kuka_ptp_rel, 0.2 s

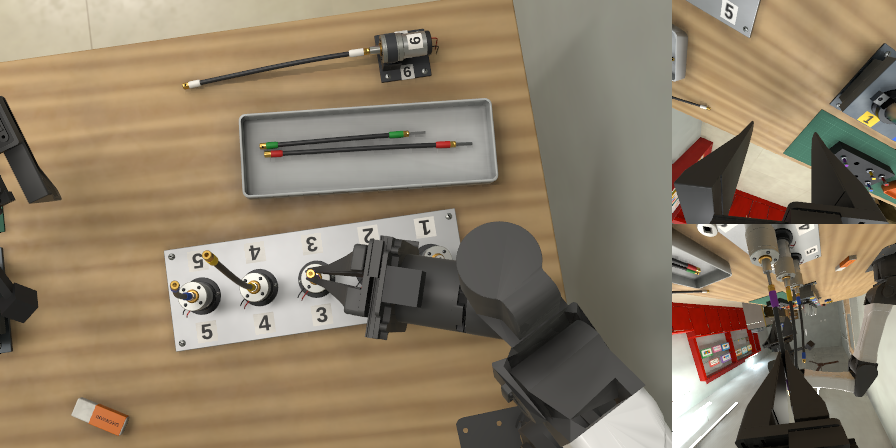R joints 25 -35 143 6 48 -17, 284 -82 998, 34 89 -30, -94 35 0, 5. L joints 12 18 81 69 89 25, 411 203 948, 19 -6 -98, -22 97 -10, 75. Camera 266 -93 1642, 10 -2 -99, -20 -98 0

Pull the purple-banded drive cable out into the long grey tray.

R: PTP_REL {A1 0.02, A2 0.15, A3 0.00, A4 -0.22, A5 -0.18, A6 0.14}
R: GRIP(1.4)
